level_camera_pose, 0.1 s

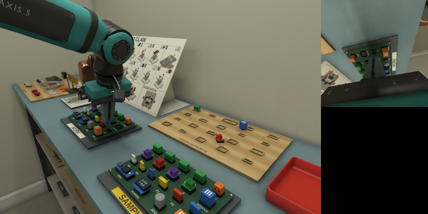R -156 251 535, -19 95 24, -75 1 -66, 6. Camera 313, 0 38 93, 100 0 0
R461563384481595524425501434006

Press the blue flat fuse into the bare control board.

R461567384482595525425503434000
